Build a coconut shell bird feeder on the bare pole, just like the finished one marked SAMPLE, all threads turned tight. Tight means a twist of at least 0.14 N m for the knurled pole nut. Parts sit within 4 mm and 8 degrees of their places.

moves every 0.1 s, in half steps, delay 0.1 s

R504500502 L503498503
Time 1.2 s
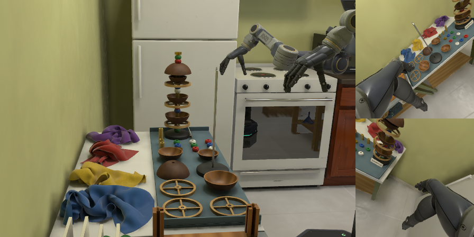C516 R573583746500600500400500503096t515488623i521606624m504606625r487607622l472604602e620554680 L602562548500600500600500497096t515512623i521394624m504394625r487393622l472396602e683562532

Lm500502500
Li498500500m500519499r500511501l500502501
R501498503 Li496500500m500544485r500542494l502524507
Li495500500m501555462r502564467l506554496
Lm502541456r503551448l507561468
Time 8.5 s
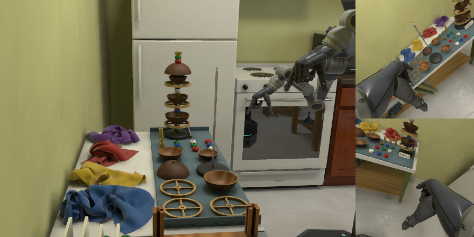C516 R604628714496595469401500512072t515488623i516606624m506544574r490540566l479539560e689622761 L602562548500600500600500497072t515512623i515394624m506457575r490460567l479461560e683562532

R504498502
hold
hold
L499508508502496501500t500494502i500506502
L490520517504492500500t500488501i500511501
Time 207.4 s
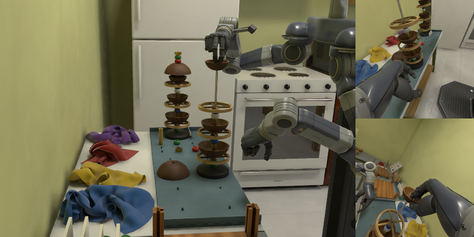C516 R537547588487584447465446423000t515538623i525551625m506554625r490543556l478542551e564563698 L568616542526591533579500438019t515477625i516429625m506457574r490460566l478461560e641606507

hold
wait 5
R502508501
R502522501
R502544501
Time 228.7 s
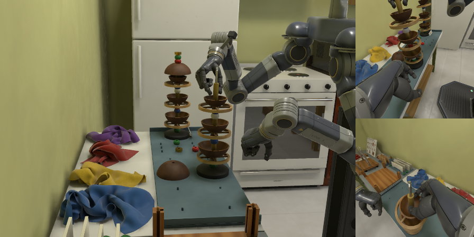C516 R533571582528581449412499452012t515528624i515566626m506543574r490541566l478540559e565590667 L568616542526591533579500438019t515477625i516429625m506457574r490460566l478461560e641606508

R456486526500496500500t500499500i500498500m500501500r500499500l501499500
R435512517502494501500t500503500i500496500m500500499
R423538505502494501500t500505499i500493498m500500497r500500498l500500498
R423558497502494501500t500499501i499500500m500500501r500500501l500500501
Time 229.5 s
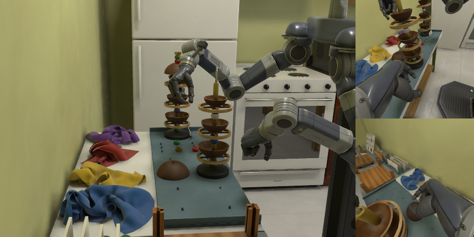C516 R508583584531582452416500446006t515532624i515562625m507543574r490540566l479539560e562586666 L568616542526591533579500438019t515477625i516429625m506457574r490460566l478461560e641606508

R463594466
R463596464501498503500
R463594466503498503500
R461592470503498503500
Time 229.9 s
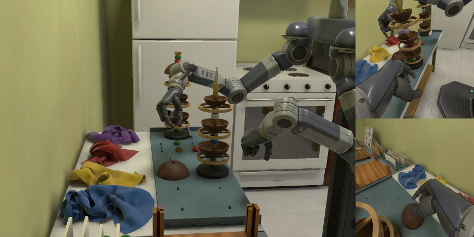C516 R499604577532583454418500443006t515532624i515562625m507544574r490540566l479539560e563588659 L568616542526591533579500438019t515477625i516429625m506457574r490460566l478461560e641606508

R467588475501498503500
R479582484501498503500
R492560494
R504536502
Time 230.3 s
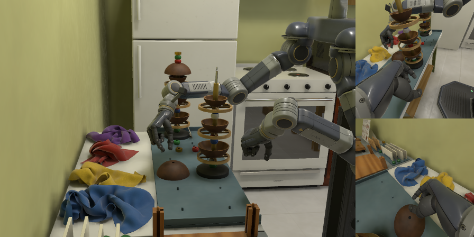C516 R491623571532584457419501441006t515532624i515562625m507544574r490540566l479539560e562587650 L568616542526591533579500438019t515477625i516429625m506457574r490460566l478461560e641606508

R507514503501502503500
R505504504
R501498503
hold
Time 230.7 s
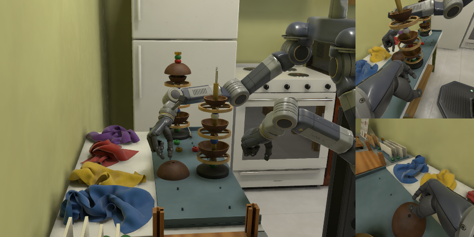C516 R491628571531585457419500442006t515532624i515562625m507544574r490540566l479539560e563588649 L568616542526591533579500438019t515477625i516429625m506457574r490460566l478461560e641606508

hold
hold
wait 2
R508504506
R514512508
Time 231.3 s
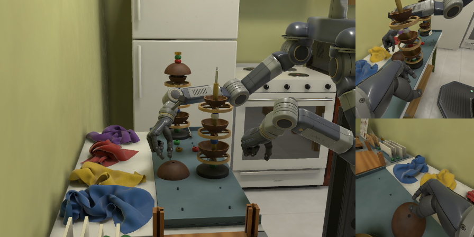C516 R491628571531585457419500442006t515532624i515562625m507544574r490540566l479539560e563588649 L568616542526591533579500438019t515477625i516429625m506457574r490460566l478461560e641606508

R517518510
R517518510e507512514
R512516507
R507512505
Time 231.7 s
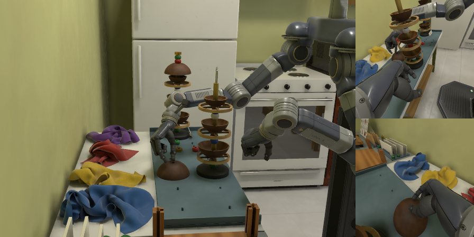C516 R494632573531585457419500442006t515532624i515562625m507544574r490540566l479539560e565592652 L568616542526591533579500438019t515477625i516429625m506457574r490460566l478461560e641606508

R504508502
R501506503
R496504509
R493502516
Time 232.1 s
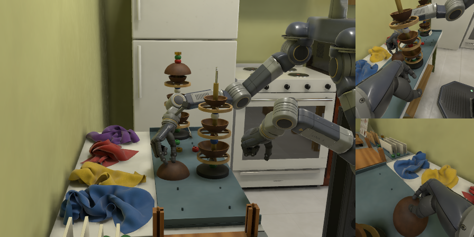C516 R494634573531585457419500442006t515532624i515562625m507544574r490540566l479539560e566592652 L568616542526591533579500438019t515477625i516429625m506457574r490460566l478461560e641606508

R489500524
R485498528
R485498528
R485498528
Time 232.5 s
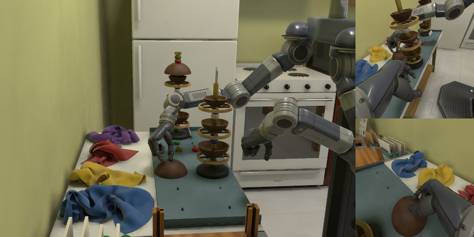C516 R491634578531585457419500442006t516532624i515562625m507544574r490540566l479539560e565591653 L568616542526591533579500438019t515477625i516429625m506457574r490460566l478461560e641606508

R485500528t498499500
R486500527
R486498527
R488498527t497499500
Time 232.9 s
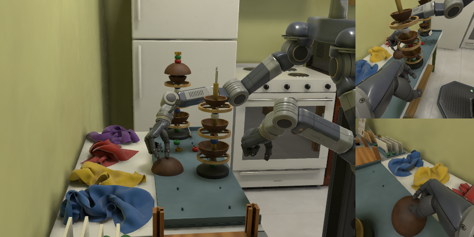C516 R488634583531585457419500442006t516532624i515562625m507544574r490540566l479539560e563589654 L568616542526591533579500438019t515477625i516429625m506457574r490460566l478461560e641606508

R489500526
R491498520
R494498513
R500500504
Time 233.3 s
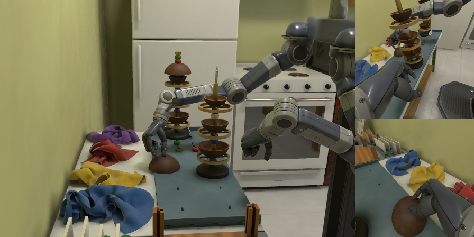C516 R485634588531585457419500442007t515531624i515562625m507544574r490540566l479539560e562587654 L568616542526591533579500438019t515477625i516429625m506457574r490460566l478461560e641606508

hold
hold
R504492502
R504482502
R502474501t500500501
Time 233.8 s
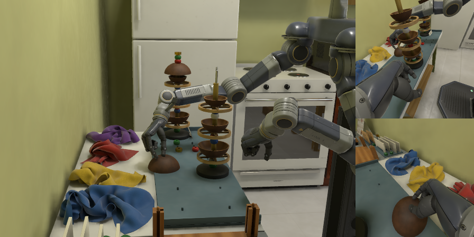C516 R485634588531585457419500442007t514531624i515562625m507544574r490540566l479539560e562587655 L568616542526591533579500438019t515477625i516429625m506457574r490460566l478461560e641606508

R502474501t501500500
R503482503
hold
Rt501500500
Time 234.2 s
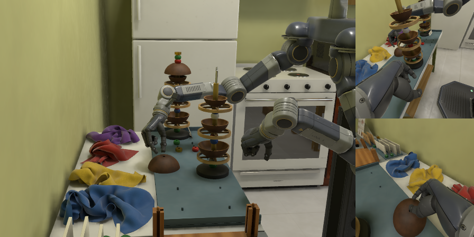C516 R485629588531585457419500442007t514531624i515562625m507544574r490540566l479539560e562587656 L568616542526591533579500438019t515477625i516429625m506457574r490460566l478461560e641606508

R503498499
hold
Rt500493502i499511501m499501503r500500501
Rt499475502i500534498m498512524r499502515l500500504
